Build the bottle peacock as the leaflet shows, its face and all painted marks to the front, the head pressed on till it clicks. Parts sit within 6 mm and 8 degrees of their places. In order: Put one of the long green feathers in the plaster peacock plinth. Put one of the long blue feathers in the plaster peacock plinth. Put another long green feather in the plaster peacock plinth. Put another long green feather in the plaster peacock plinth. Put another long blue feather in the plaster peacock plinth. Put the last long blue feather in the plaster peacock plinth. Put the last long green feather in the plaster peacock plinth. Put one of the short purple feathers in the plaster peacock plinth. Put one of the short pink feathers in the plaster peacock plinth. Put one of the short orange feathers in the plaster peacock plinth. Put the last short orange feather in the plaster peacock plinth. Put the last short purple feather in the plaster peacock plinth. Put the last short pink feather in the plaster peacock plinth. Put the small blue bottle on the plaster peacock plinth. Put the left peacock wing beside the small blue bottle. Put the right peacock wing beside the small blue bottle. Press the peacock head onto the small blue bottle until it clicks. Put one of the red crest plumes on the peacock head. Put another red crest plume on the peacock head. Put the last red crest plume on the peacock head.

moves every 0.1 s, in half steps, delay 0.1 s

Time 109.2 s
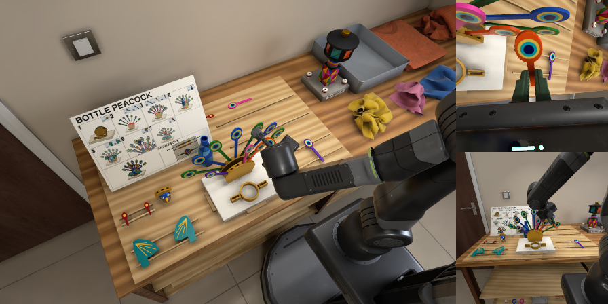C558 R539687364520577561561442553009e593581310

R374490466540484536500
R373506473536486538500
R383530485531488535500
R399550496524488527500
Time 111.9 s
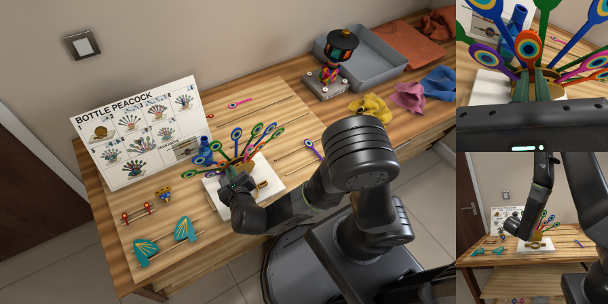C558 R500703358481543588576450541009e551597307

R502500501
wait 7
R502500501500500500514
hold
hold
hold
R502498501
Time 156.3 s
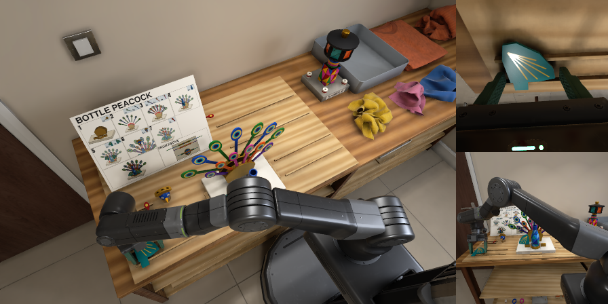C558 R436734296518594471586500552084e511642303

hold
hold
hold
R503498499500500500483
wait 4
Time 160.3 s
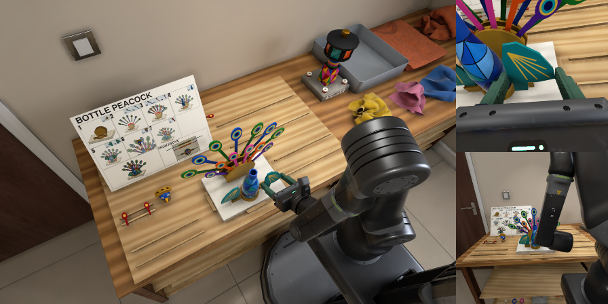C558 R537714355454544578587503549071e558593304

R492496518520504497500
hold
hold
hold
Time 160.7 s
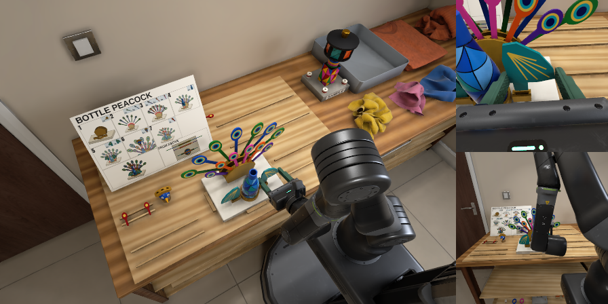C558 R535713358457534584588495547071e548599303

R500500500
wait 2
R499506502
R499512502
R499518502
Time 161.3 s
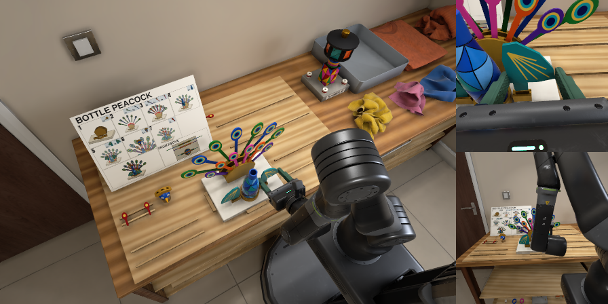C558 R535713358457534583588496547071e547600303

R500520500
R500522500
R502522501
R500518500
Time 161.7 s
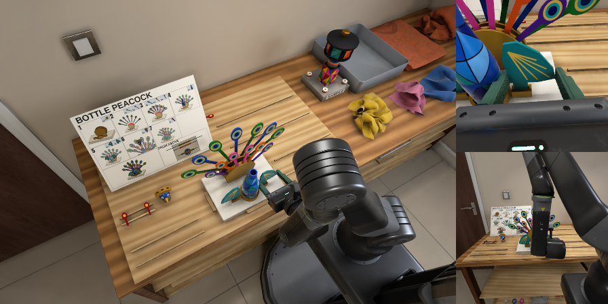C558 R534718358457534583588496547071e539606302

R500512500
R500506500500498500500
hold
hold
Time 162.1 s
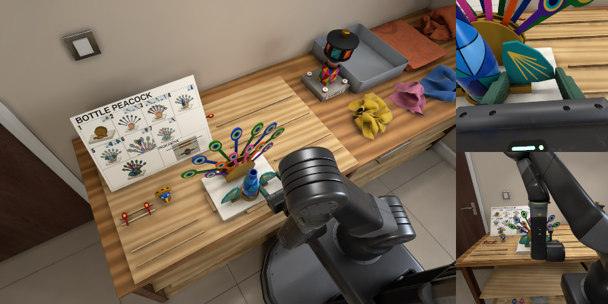C558 R534721358457534584588495548071e535610301

R502500501500500500500
hold
hold
hold
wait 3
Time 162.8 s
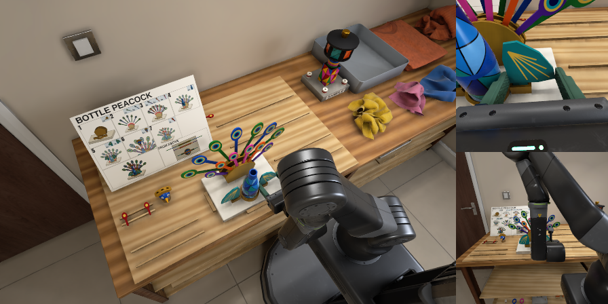C558 R534720358456534584588495548071e534610301

hold
R502500501500500500510
R502500501500500500505
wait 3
R508496490
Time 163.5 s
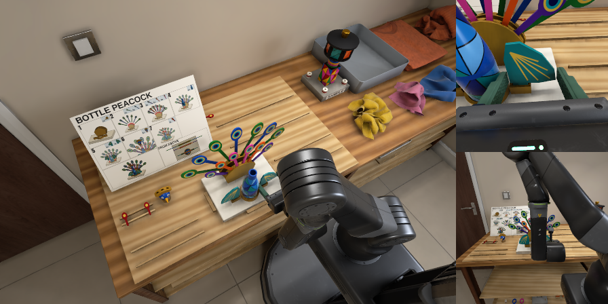C558 R535721358457533584588495548076e534611300

R515490477497500501500
R514484462491494504500
R507478454481486510500
R493474448466482520500
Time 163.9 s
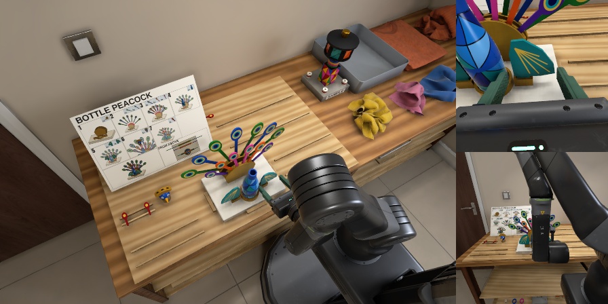C558 R537718352453537580586500551076e539607296

R476470448454482529500
R466466451449484533500
R456464455446488534500
R449462460445492533500
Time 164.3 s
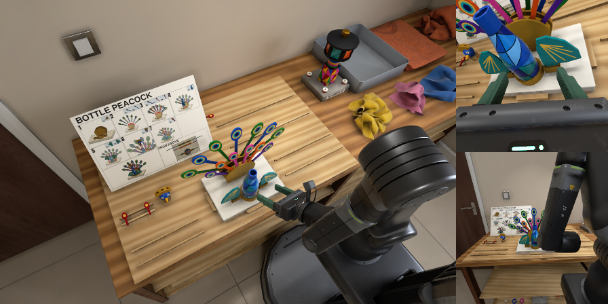C558 R531711340435548558575537555076e564591297

R443460463441494531487
R433458467440496526500
R424456471438498520474
R419460477439498512500
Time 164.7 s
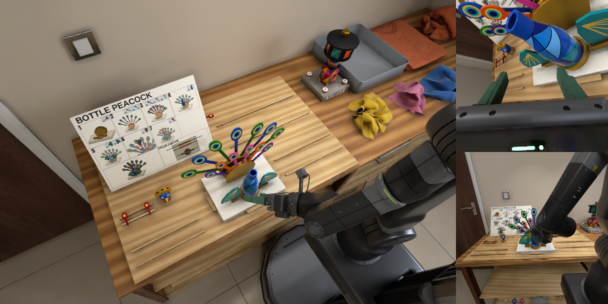C558 R517702332422553532562572531076e589582306

R413462483441498504500
R408466492444502494500
R404472499445508483500
R406478505450510479500
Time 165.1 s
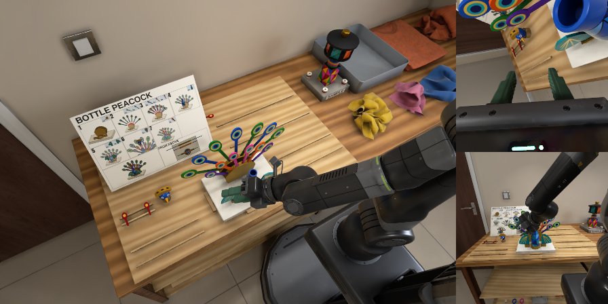C558 R500695329421561510561579501050e595581309

R419486510462512474500
R429490513470516472500
R424496517470522467500
R414504523470528460500
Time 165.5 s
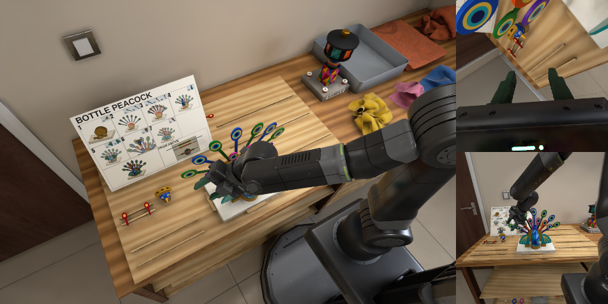C558 R478691332437578495575558468050e583583312

R413512529474534456500
R419516530480538457500
R424520529485542457500
R429524529491544458500
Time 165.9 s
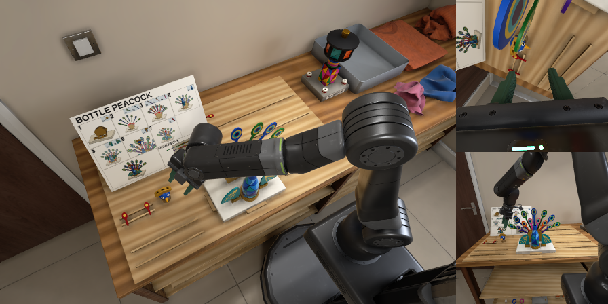C558 R461694337461592493577528443050e560592315

R437530527496544461500
R446534523499544465500
R462532518502536471500
R478528511505526478500
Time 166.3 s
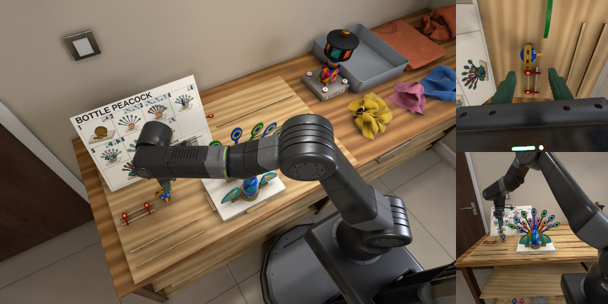C558 R446702344492600498555502417050e536609318

R491516504504516489500
hold
R504498500500500500500
hold
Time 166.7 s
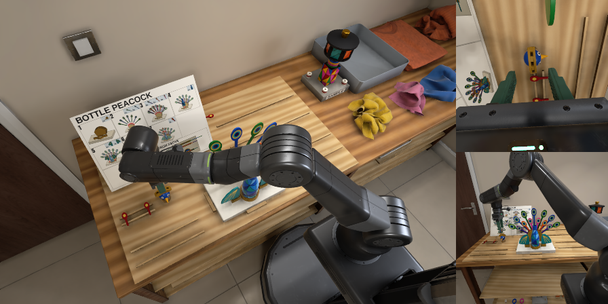C558 R443705345500600500547500412050e528618319

R501498498500500500480
R501510498
R503526499
R503544499499498502500
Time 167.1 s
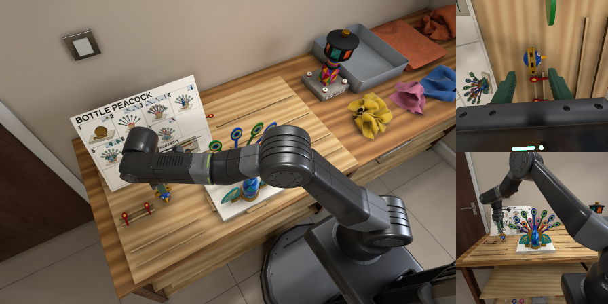C558 R443707345500600500547500412040e527618319

R503556499
R503552499
R503538499
R503520499
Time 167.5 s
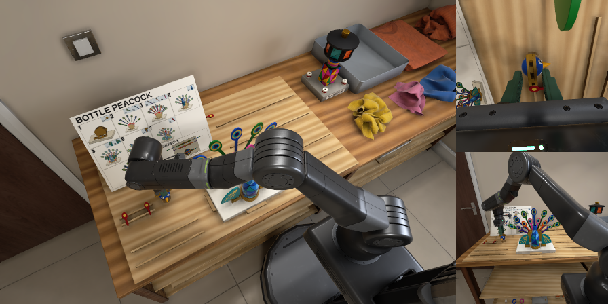C558 R443718345500600500548500412030e525621319

hold
R503498499
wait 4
R504496497
hold
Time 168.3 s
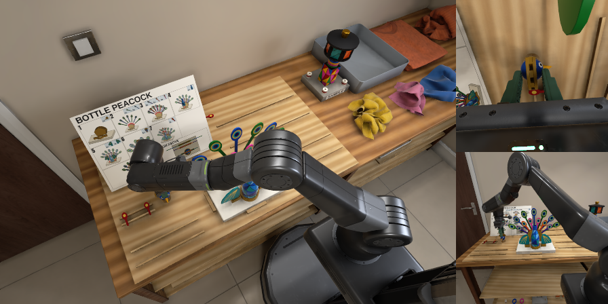C558 R444721345500600500548500412030e524622319

hold
hold
R503498499500500500470
hold
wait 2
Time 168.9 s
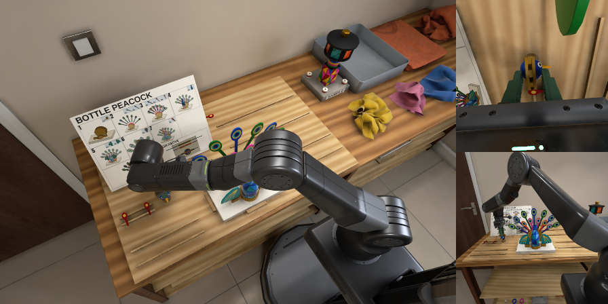C558 R444720345500600500548500412029e524622319

hold
hold
R502492501
R502476501
R504458497
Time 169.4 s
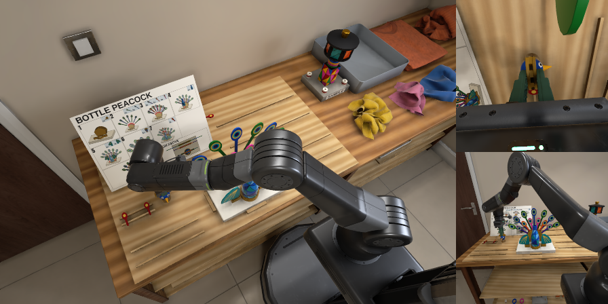C558 R444719345500600500548500412014e524622319

R512446491501498503500
R521436482501496503500
R541422472501494503500
R555414467501492503500
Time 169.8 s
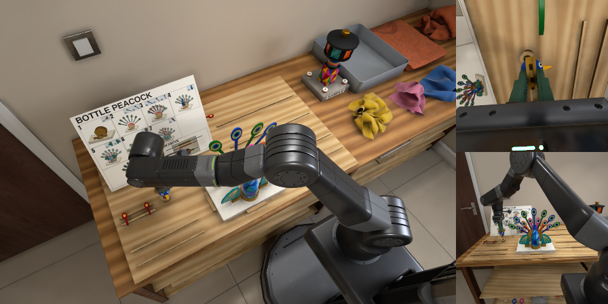C558 R447707342498600500549501413014e529616318

R565408470500494504500
R569408479500496504500
R574408491502496505500
R579412503502498505500
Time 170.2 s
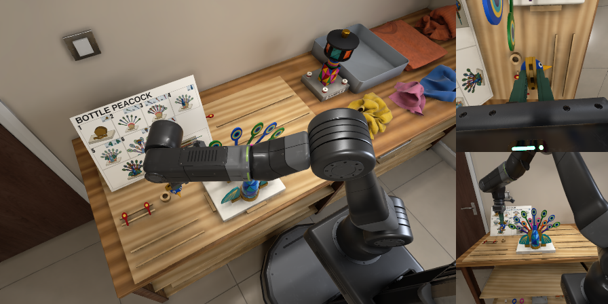C558 R461687337494600501553503415014e547600314

R585422516501500507500
R590432527500502504500
R597446536501506503500
R603464537501506498500
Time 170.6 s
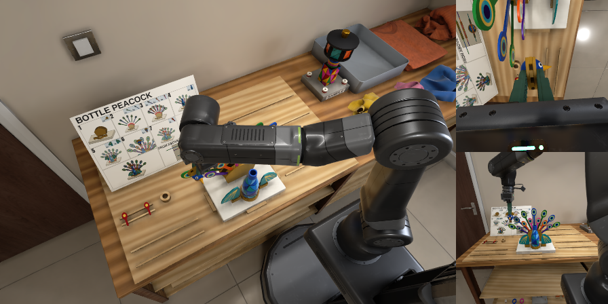C558 R480671341490599501552506415014e569588313

R609482534500506496500
R613498527499508493500
R612510517499506490500
R602518506498502487500
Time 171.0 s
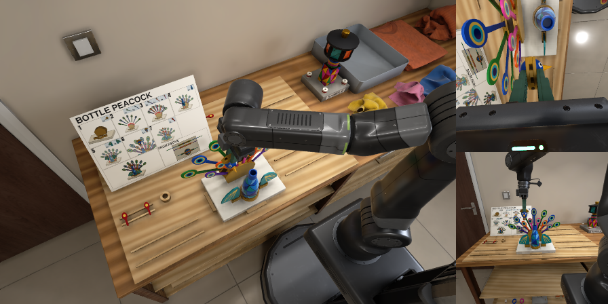C558 R504668348493600501548505412014e588582313

R575522501498502487500
R548520497
R522510498500500496500
R505502498
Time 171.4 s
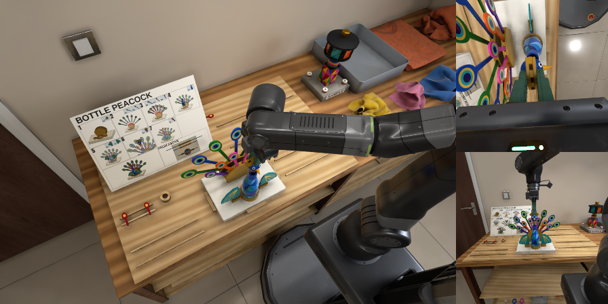C558 R519672348499600500547501412014e597581312

R500500500
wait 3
R500500500
hold
R502500501
R502500501
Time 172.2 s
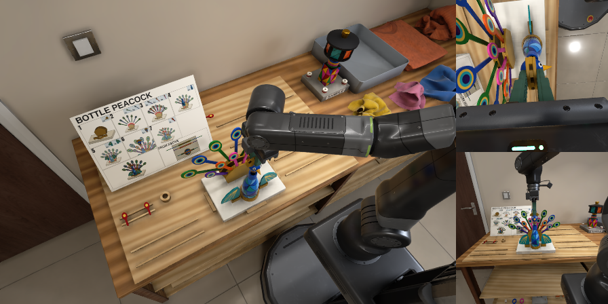C558 R519672348500600501547500412014e597581312

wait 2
R500502500500504500500
R500504500498510499500
R500510500497516501500
R500514500499520502500
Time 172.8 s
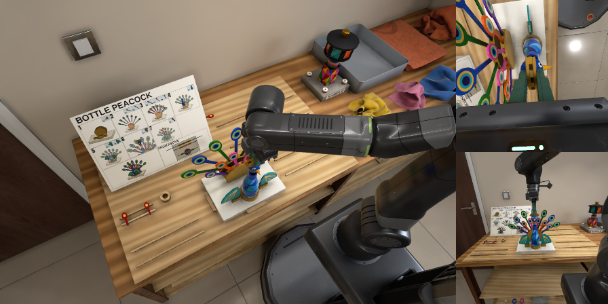C558 R519673348501600500544500410014e597581312

R502518501500514500500
R502522501
R502520501
R501516498
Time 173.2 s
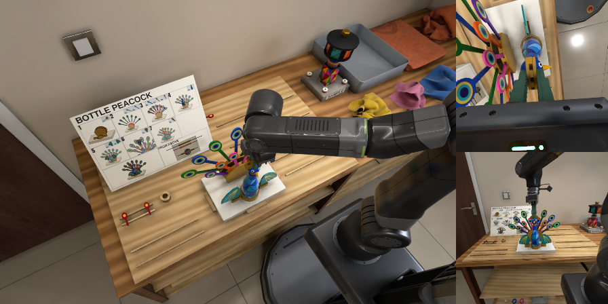C558 R519677348500600499535499406014e595581312

R500514500
R500514500
R500516500
R500518500
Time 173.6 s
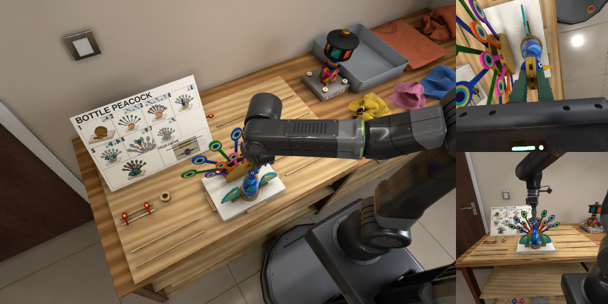C558 R519679348500600499535499406014e594581313

R500512500
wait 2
R500504500
R500498500
R500492500
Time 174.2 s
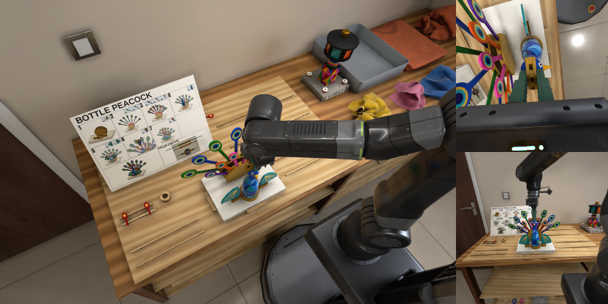C558 R519680348500600500535500406014e594581313

R502488501
R502490501
hold
hold
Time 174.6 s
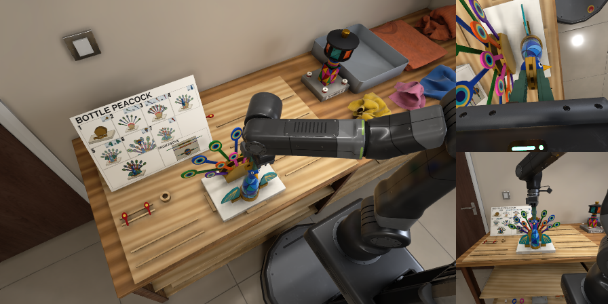C558 R518679348500600499535499406014e594581312

R502498501502494501500
R502498501502486501500
R501500498500482500500
R501504498500484500500
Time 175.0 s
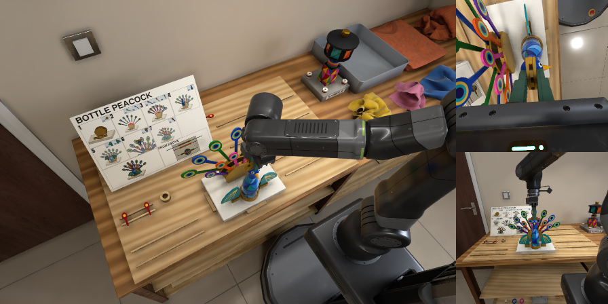C558 R518679348500600500542500409014e594581312

R503506499502490501500
R502504501500496500518
hold
hold
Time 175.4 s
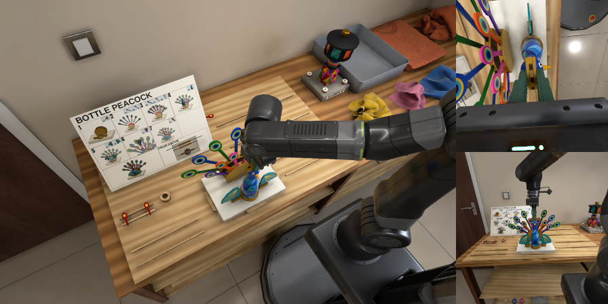C558 R518680348500600500547500412014e594581312

hold
hold
R503500499
hold
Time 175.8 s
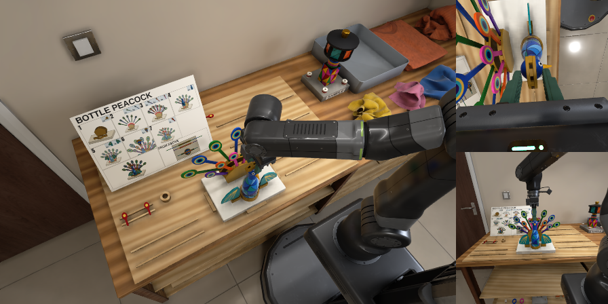C558 R519680348500600500547500412032e594581313

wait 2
R502480501
R500462504501502503500
R500452525499506511500
R499448552496512519500
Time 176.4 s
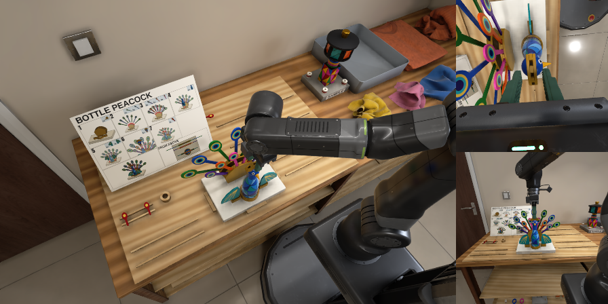C558 R518676348499600500547501412032e596581312

R495446579496518523500
R491450598497520526508
R484460610497518526500
R478474614495514525500
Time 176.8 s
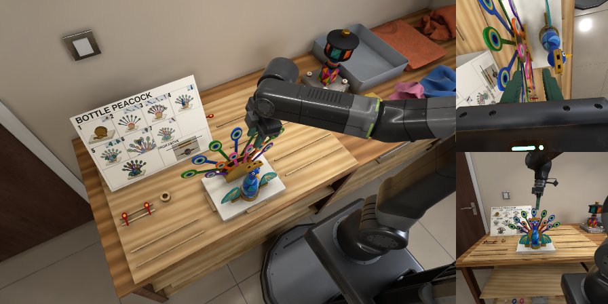C558 R517665364483598498535505407032e599581313

R471498614494510519500
R467518612493506517500
R465540604495502513500
R463556594494500510500
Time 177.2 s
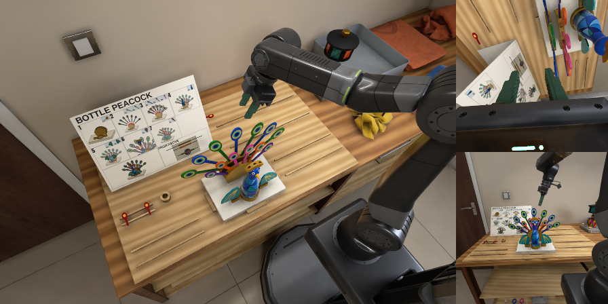C558 R511663390467594495527504404040e589583325

R464568585492498510500
R467576580493496508500
R470580575496496507500
R470584570496496507500
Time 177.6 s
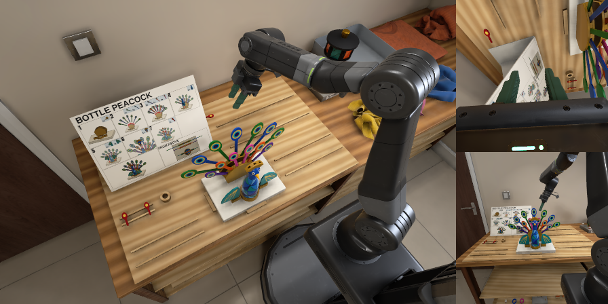C558 R502678410461592489528501404040e575592344

R473586569496496507500
R473590569497496505500
R475592566499496506500
R474592563501496507500
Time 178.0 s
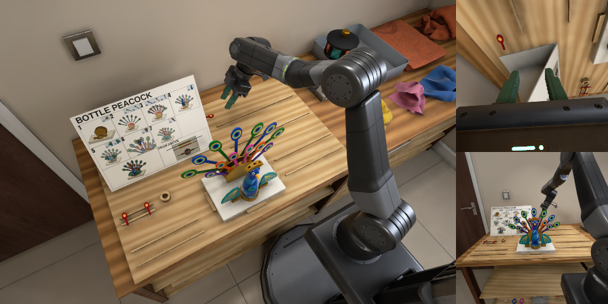C558 R496695424458590485531499405040e564606362

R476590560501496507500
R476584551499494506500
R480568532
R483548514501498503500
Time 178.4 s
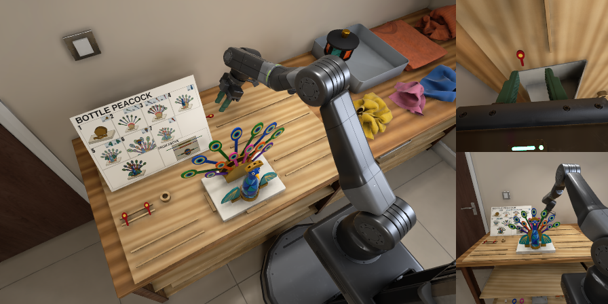C558 R490718439454587482535499406040e556623377

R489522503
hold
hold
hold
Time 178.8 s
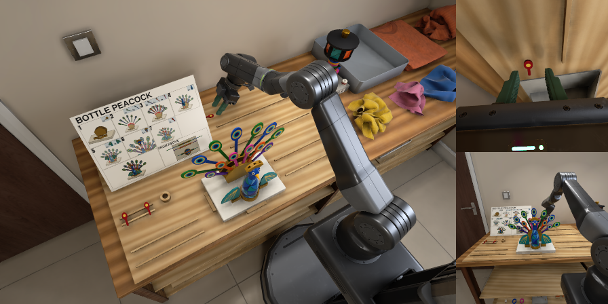C558 R487725441454587482536500407040e553629380

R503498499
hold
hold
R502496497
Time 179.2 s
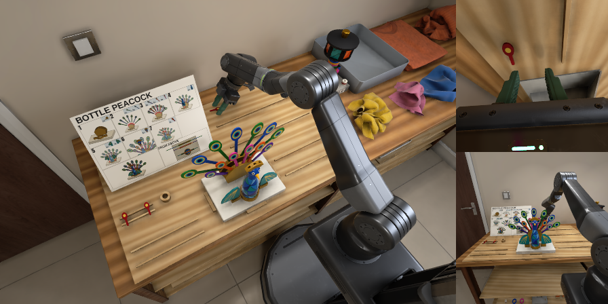C558 R487725441454587482536500407040e554628380

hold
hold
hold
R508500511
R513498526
